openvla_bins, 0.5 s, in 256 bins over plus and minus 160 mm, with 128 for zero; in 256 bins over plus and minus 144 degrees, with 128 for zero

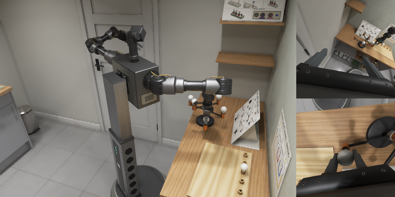R 432 163 1741, 6 86 50, 23 -50 84, 43. L -72 -470 2159, 84 54 9, -14 38 -91, 110. Base. Camera 1186, -5 -86 -50

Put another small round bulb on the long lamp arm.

129 137 132 128 128 128 88 128 128 128 128 128 128 255 128 128 128
